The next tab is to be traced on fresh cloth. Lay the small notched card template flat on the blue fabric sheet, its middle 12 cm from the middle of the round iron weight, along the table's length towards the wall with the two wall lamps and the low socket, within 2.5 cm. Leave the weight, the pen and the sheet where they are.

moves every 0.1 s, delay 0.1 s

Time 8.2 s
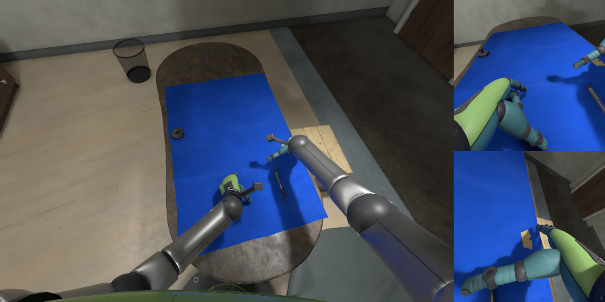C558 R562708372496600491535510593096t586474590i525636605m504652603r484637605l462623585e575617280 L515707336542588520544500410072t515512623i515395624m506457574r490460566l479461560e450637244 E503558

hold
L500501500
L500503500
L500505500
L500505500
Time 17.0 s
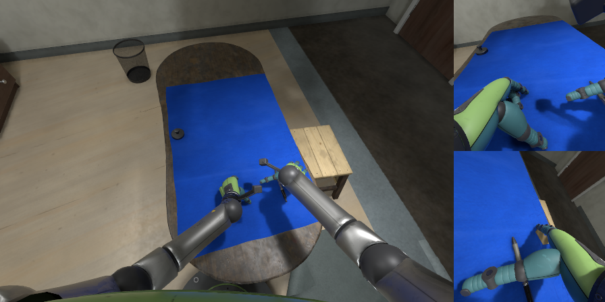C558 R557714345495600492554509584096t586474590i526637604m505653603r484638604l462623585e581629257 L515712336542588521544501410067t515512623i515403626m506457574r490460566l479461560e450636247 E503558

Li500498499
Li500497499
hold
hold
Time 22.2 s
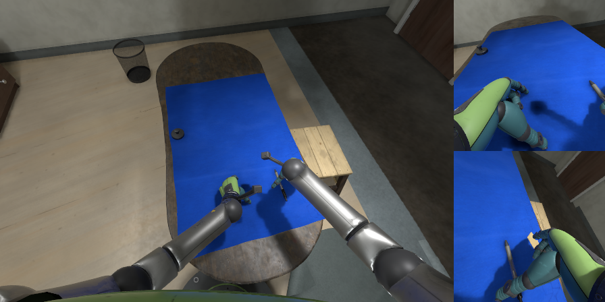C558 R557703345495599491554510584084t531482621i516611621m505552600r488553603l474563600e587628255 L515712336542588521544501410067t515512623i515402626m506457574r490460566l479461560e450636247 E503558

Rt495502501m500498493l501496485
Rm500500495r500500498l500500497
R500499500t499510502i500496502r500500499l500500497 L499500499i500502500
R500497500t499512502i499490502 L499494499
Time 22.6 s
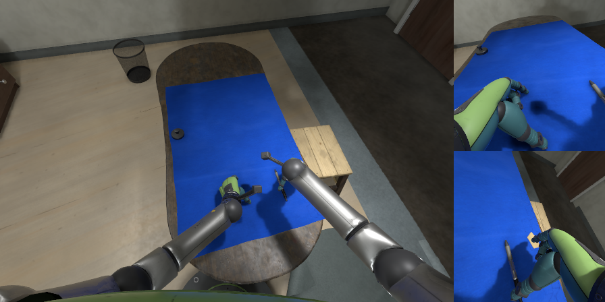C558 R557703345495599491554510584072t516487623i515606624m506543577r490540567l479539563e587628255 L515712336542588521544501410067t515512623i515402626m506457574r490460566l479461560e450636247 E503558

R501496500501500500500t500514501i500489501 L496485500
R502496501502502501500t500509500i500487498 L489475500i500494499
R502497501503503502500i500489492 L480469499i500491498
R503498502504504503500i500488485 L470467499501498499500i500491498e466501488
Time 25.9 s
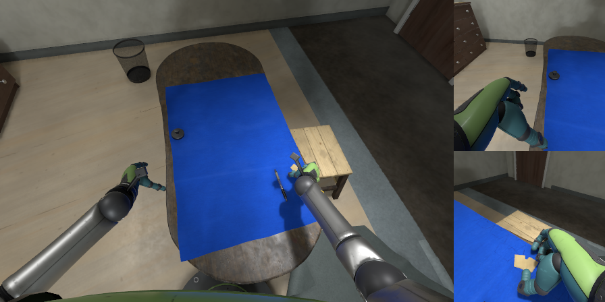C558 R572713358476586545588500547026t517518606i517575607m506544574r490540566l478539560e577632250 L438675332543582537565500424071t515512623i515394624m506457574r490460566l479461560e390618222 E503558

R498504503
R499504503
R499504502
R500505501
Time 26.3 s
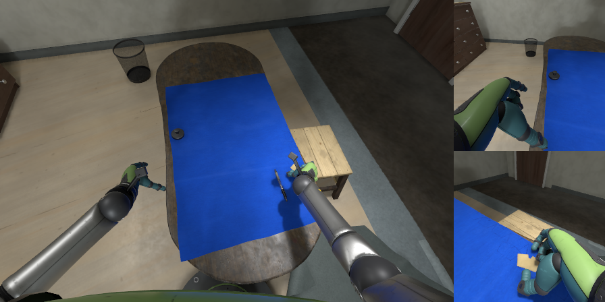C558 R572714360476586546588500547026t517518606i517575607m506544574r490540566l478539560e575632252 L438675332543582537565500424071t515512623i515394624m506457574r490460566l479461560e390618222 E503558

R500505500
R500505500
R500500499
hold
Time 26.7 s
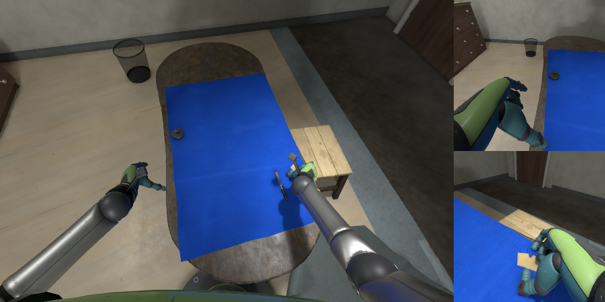C558 R572716360475585546588500547026t517518606i517574607m506544574r490540566l478539560e574632254 L438675332543582537565500424071t515512623i515394624m506457574r490460566l479461560e390618222 E503558

R500500500i499501501
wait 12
Ri500501500
hold
hold
hold
Ri499501501
Rt500504500i500496500
R500501500
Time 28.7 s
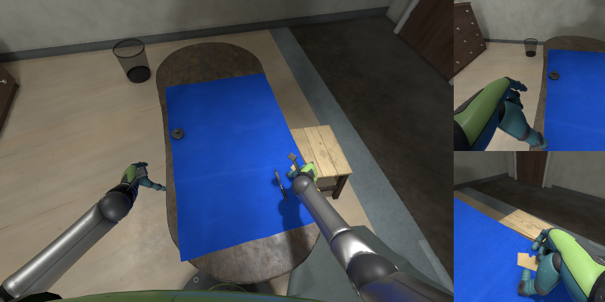C558 R572715360476586546588500547026t517518606i516575607m506544574r490540566l478539560e575632253 L438675332543582537565500424071t515512623i515394624m506457574r490460566l479461560e390618222 E503558

Ri500495500
Rt500502500i500495500
Rt500502500
R500502500i500495500
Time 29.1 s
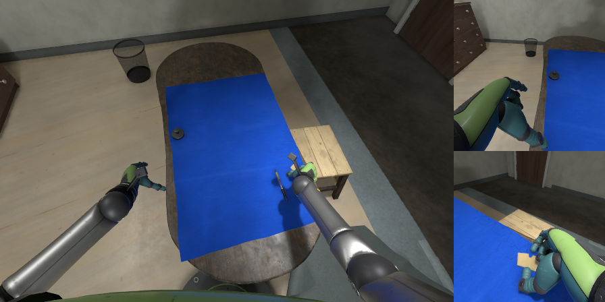C558 R572715360476586546588500547019t517522606i517569607m506544574r490540566l478539560e575632253 L438675332543582537565500424071t515512623i515394624m506457574r490460566l479461560e390618222 E503558

Rt500504500i500495500
hold
R500501500t500504500i500496500
Rt500504500i500496500
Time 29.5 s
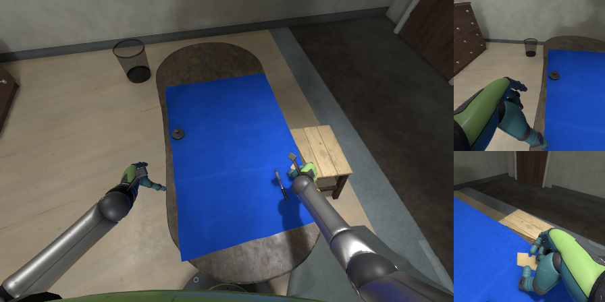C558 R571716360475586546588500547015t517525606i518565607m506544574r490540566l478539560e574632253 L438675332543582537565500424071t515512623i515394624m506457574r490460566l479461560e390618222 E503558

Rt500504500i500495500
Rt500504500
Rt500504500i500495500
R500502499t500501499i500498499l501500499
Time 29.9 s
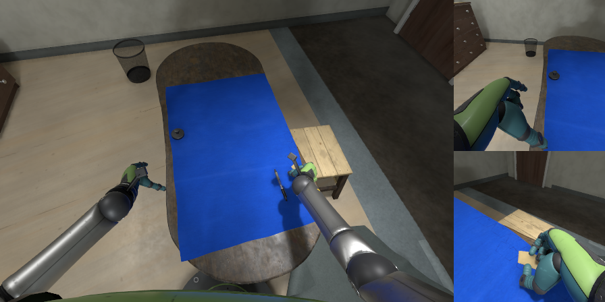C558 R572715360476586546588500547010t517528607i518562608m506544574r490540566l478539560e574632253 L438675332543582537565500424071t515512623i515394624m506457574r490460566l479461560e390618222 E503558

Rt500504498i501495498m500500498r500500498l501500498
Rt500506497i501494497m500500497r500500497l501500497
R500501500t500505498m500500497
Rm500500497r500500497l501500497
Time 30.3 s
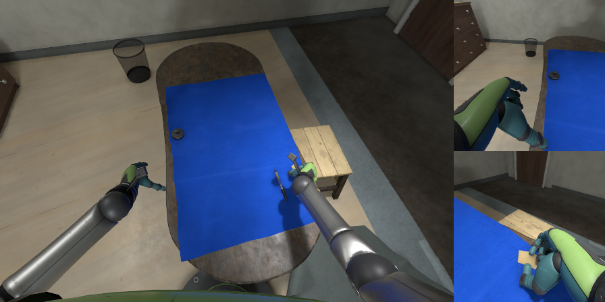C558 R572715360476586546588500547009t518529607i518562608m506544572r490540564l479539558e574632253 L438675332543582537565500424071t515512623i515394624m506457574r490460566l479461560e390618222 E503558

Rm500500497r500500497
hold
Rm500500497r500500497l500500498
hold
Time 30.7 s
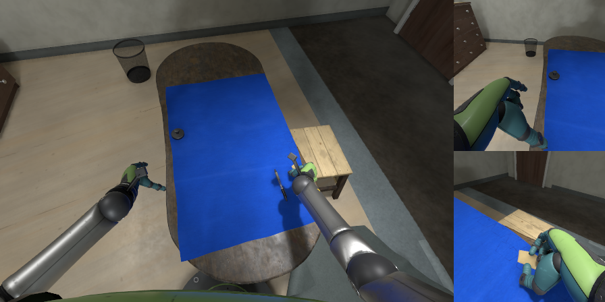C558 R572715360476586546588500547009t518529607i518562608m506544568r490540561l479539555e574632253 L438675332543582537565500424071t515512623i515394624m506457574r490460566l479461560e390618222 E503558

Rm500500497r500501497l500500498
hold
Rm500500497l500501498
hold
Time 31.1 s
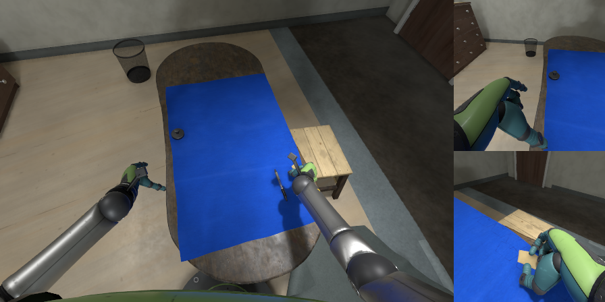C558 R572715360476586546588500547009t518529607i518562608m506544565r491541558l479539553e574632253 L438675332543582537565500424071t515512623i515394624m506457574r490460566l479461560e390618222 E503558

Rm500501498r499501499
hold
R500498499l500501499
R499495499r500501499
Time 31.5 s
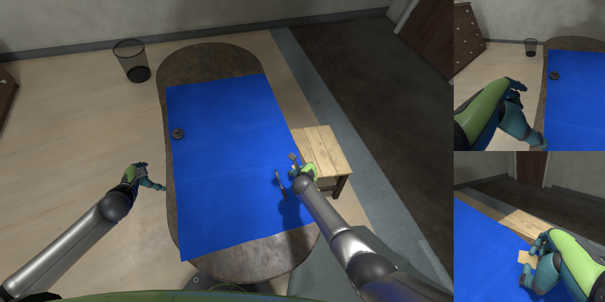C558 R572715360476586546588500547010t518529607i518562608m506545563r490541557l479540552e574632253 L438675332543582537565500424071t515512623i515394624m506457574r490460566l479461560e390618222 E503558

R500491501
R500490501
R500489500
R500489500
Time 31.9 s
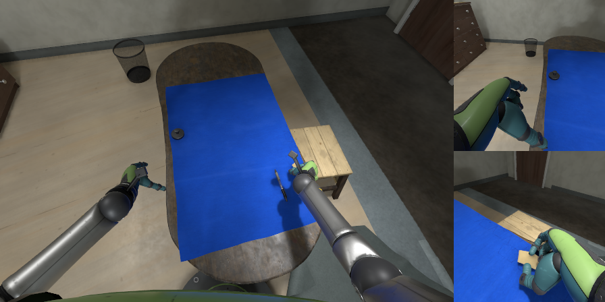C558 R571712360476586545588500547009t518529607i518562608m506545563r490542556l478541551e576632251 L438675332543582537565500424071t515512623i515394624m506457574r490460566l479461560e390618222 E503558

R500493500
hold
hold
hold
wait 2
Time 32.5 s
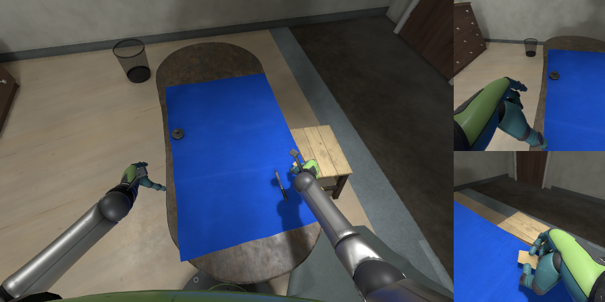C558 R571709360476586546588500547009t518529607i518562608m506545563r490542556l478541551e577632250 L438675332543582537565500424071t515512623i515394624m506457574r490460566l479461560e390618222 E503558

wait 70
R496496500500498500500
R490492499500495500500
R483491498500490500500
R478491497500486500500
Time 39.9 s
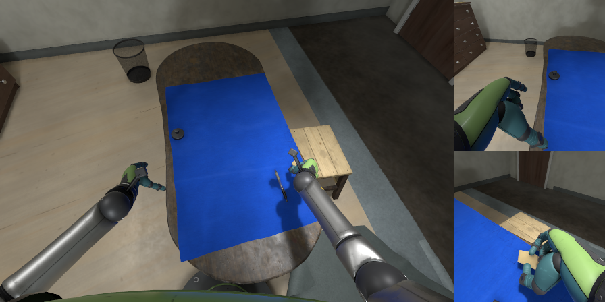C558 R569707360474586545587500550009t518529607i518562608m506545563r490542556l478541551e578632249 L438675332543582537565500424071t515512623i515394624m506457574r490460566l479461560e390618222 E503558

R474492497500484500500
R471494497500483500500
R470495497500482500500e514494504
R469496497500482501500
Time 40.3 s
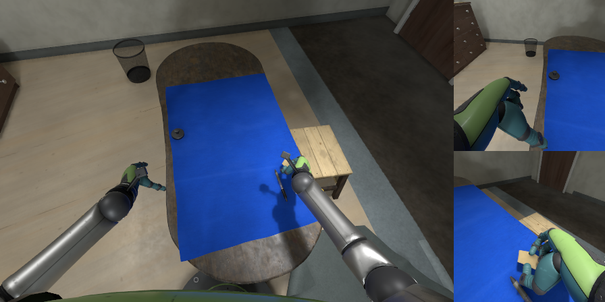C558 R558704358465586538573500568009t518529607i518562608m506545563r490542556l478541551e582632247 L438675332543582537565500424071t515512623i515394624m506457574r490460566l479461560e390618222 E503558

R469498497500482501500
R468499497500482500500
R469499498500482500500
R468500497500482500500
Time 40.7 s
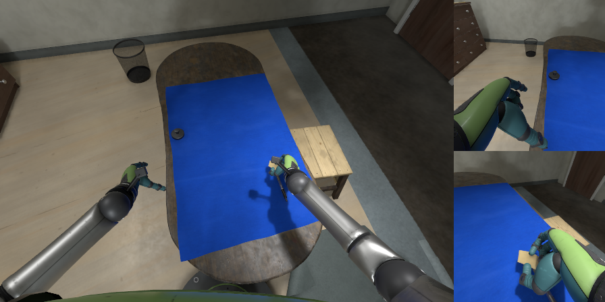C558 R544703356456586527552500585009t518529607i518562608m506545563r490542556l478541551e587629250 L438675332543582537565500424071t515512623i515394624m506457574r490460566l479461560e390618222 E503558

R467501497500482501500
R467502497499482501500
R468503498499482500500e503486529
R467504498500482500500e499485532
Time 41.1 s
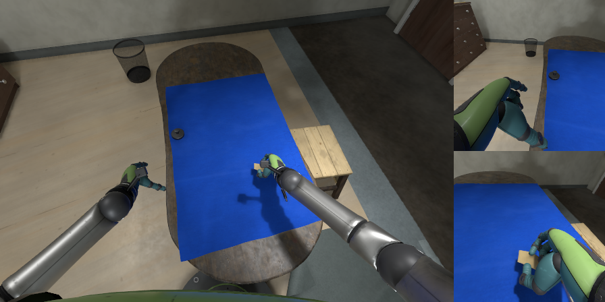C558 R529704354450586514527500596009t518529607i518562608m506545563r490542556l478541551e588626258 L438675332543582537565500424071t515512623i515394624m506457574r490460566l479461560e390618222 E503558

R468506497500483500500
R468508497500483501500
R472510497500484501500
R477511498500486500500
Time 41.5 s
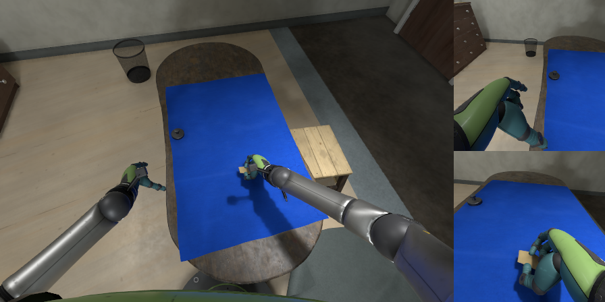C558 R515707352448586500500500600009t518529607i518562608m506545563r490542556l478541551e586619272 L438675332543582537565500424071t515512623i515394624m506457574r490460566l479461560e390619222 E503558

R482513499500490500500
R487514500500493500500
R493513499
R497509499
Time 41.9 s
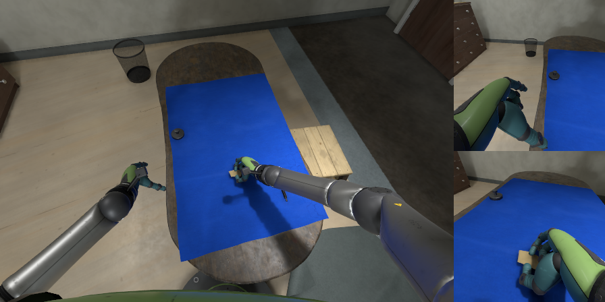C558 R507712351449585492484500599009t518529607i518562608m506545563r490542556l478541551e576614283 L438675332543582537565500424071t515512623i515394624m506457574r490460566l479461560e390619222 E503558

R499506499
R499502500500499500500
hold
hold
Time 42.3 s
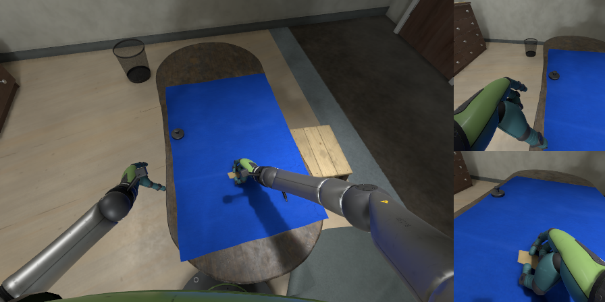C558 R506715351449585491483500599009t518529607i518562608m506545563r490542556l478541551e572614284 L438675332543582537565500424071t515512623i515394624m506457574r490460566l479461560e390618222 E503558

hold
R500501499
R500502499
R500503500
R500504500
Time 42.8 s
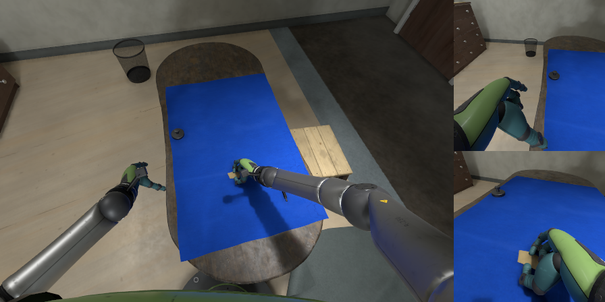C558 R506715350449586491483500598009t518529607i518562608m506545563r490542556l478541551e572614284 L438675332543582537565500424071t515512623i515394624m506457574r490460566l479461560e390618222 E503558

R500504500
R500500500
hold
hold
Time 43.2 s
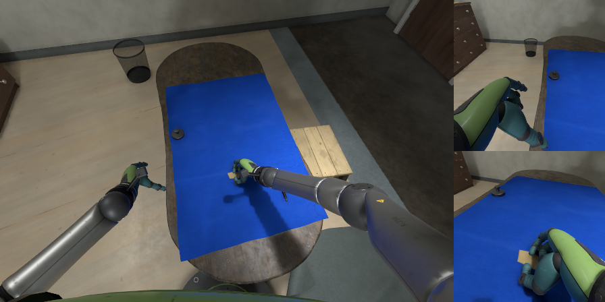C558 R506716351449586491483500598010t519529607i518562608m506545563r490542556l478541551e571614285 L438675332543582537565500424071t515512623i515394624m506457574r490460566l479461560e390618222 E503558

hold
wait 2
Rt499505497r500501500l500501500
Rt499502499i500497498m500500502r500500501l500500501
Rt498495499i499506499m500499507r500499504l501498505
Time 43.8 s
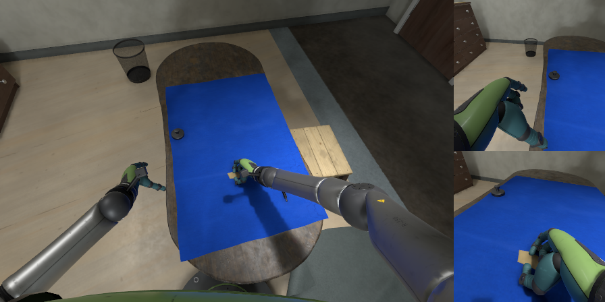C558 R506716351449586491483500598009t518529607i518562608m506545563r490543556l478542551e571614285 L438675332543582537565500424071t515512623i515394624m506457574r490460566l479461560e390618222 E503558

Rt498491499i499512499m500500508r500498508
Rt498490501i498513500m500500506r500499505l501498507
Rt499491500m500500505
Rt499493500m500499504r500500502l500500503
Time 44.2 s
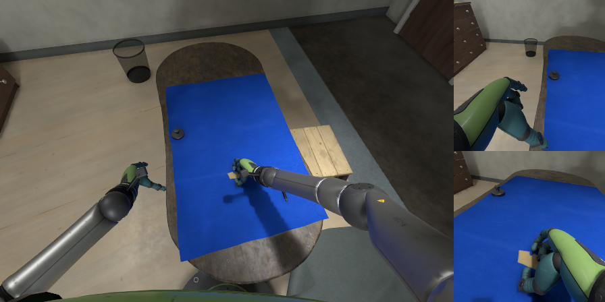C558 R506716351449585491483500598023t517521607i516574607m506544571r490541563l479539557e571614285 L438675332543582537565500424071t515512623i515394624m506457574r490460566l479461560e390618222 E503558

Ri500501500
Rr500500502
Rr500500502
hold
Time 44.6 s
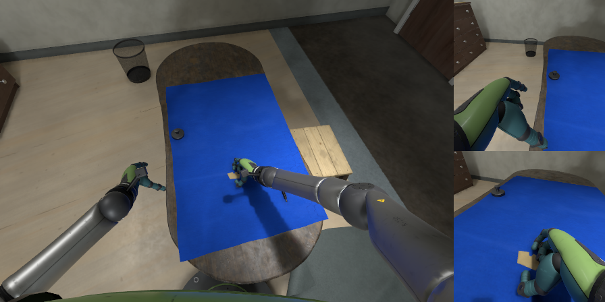C558 R506715351449586491483500598028t516516607i516576607m506543574r490541565l479539559e571614285 L438675332543582537565500424071t515512623i515394624m506457574r490460566l479461560e390618222 E503558

Rt499499499
hold
Rt499500499
hold
hold
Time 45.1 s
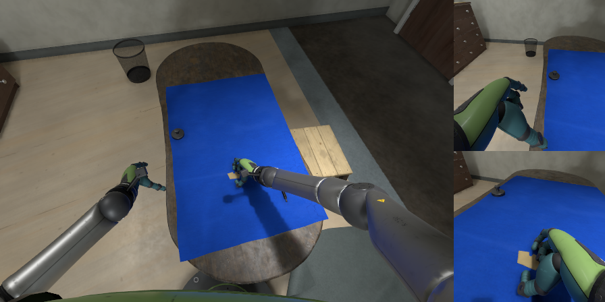C558 R506716351449586491483500598028t516517607i516576607m506543574r490541566l479539559e571614285 L438675332543582537565500424071t515512623i515394624m506457574r490460566l479461560e390618222 E503558

Rt500500499
hold
hold
R500500500t499500499
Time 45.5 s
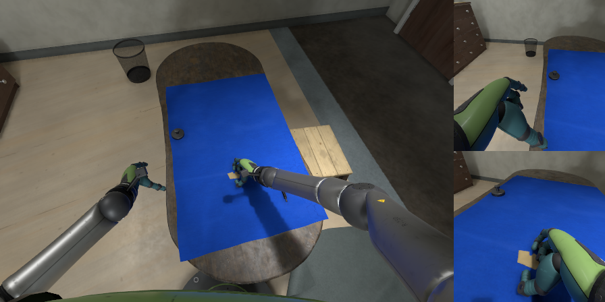C558 R506716351449586491483500598027t516517606i516576607m506543574r490541566l479539559e571614285 L438675332543582537565500424071t515512623i515394624m506457574r490460566l479461560e390618222 E503558

hold
hold
hold
hold
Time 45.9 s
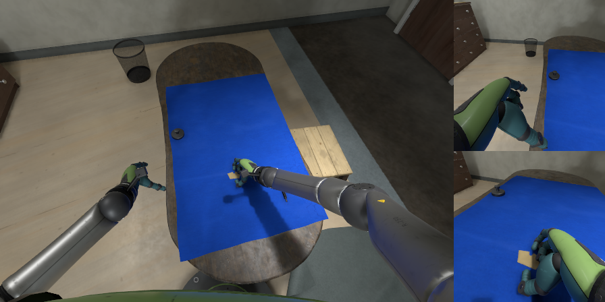C558 R506716350449586491483500598026t516518606i516576607m506543574r490541566l479539559e571614285 L438675332543582537565500424071t515512623i515394624m506457574r490460566l479461560e390618222 E503558

hold
hold
hold
hold
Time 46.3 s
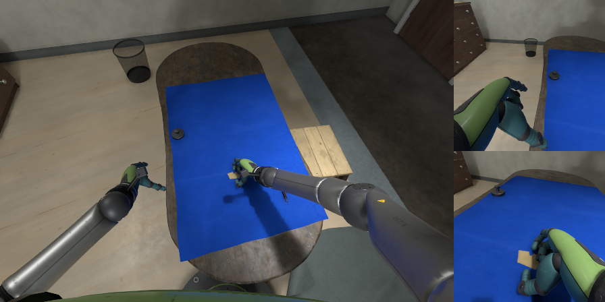C558 R506716350449586491483500598026t516518606i516576607m506543574r490541566l479539559e571614285 L438675332543582537565500424071t515512623i515394624m506457574r490460566l479461560e390618222 E503558

R501493500t500499500 L504500501500501500500t500491502i500510502
R503485499 L508501503500503500500t500485501i500516501
R510475498500501500500 L514501505501505500500t500485499i500516497
R516468495499502500500t501500500 L519501506501507500500t500489494i500512490
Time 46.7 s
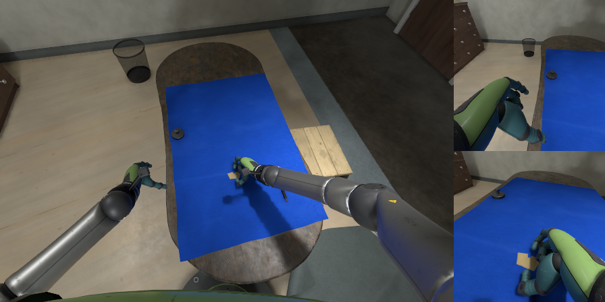C558 R507711350449586491483500599027t516518606i516576607m506543574r490541566l479539559e575614284 L440675332544582536563500422054t515501625i515407625m506457574r490460566l479461560e390619223 E503558

R527464491499506501500 L527502508502509499500t500490488i501512483
R536463488500511502500 L533504511502511499500t500489485i501511487
R543466487501514502500 L540506513503513500500t500490488i500504493e510508524
R546469487501516502500 L545507515503514500500i500503498
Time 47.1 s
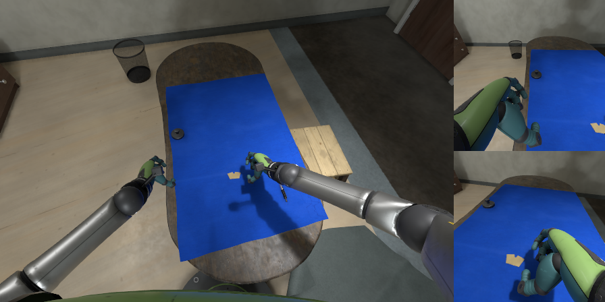C558 R520696347447585498495500600027t517518606i516576607m506543574r490541566l479539559e597613273 L453676336550581531551502414031t516486611i516423609m506457574r490460566l479461560e393622229 E503558

R549473486500516502500e535498455 L548510516503514500500t500498498i500501499
R551476485500516502500e532493458 L551513516503514500500t500499499
R550479485500516502500e528491461 L550517516503513501500
R550482484500515502500 L547520515502512501500
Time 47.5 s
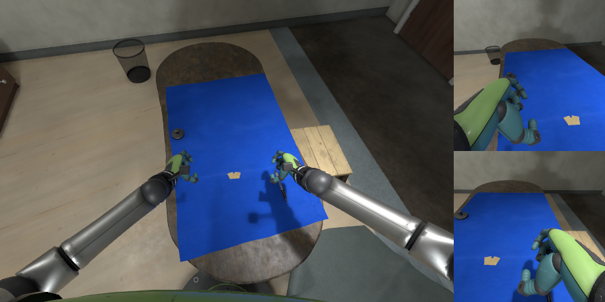C558 R541684341446584511519499598027t517518606i516576607m506543574r490541566l479539559e612613253 L474682343555580524531506405027t516482607i516424607m506457574r490460566l479461560e401626241 E503558

R550484485500513502500 L543524513501510501500
R549486486500511502500 L539527511500508502500
R544489487500508501500 L534530509499506502500
R536492490500506501500 L527530507498505503500
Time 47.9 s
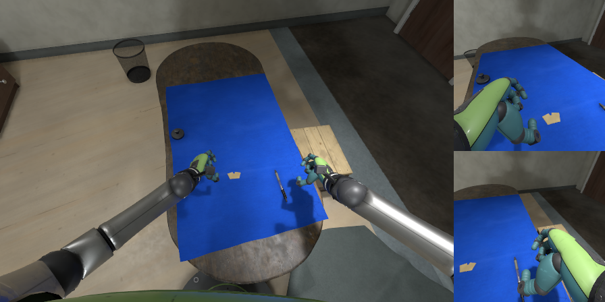C558 R563677336447582521538500593027t517518606i516576607m506543574r490541566l479539559e623607238 L493693349556581516517508402026t516482607i516424607m506457574r490460566l479461560e415630253 E503558

R526494493500504501500 L521529505497503503500
R517497495500502500500 L517527504497502503500
R508499498 L512523503496501503500e518497517
R502500500500501500500 L508518502496501503500e513496517
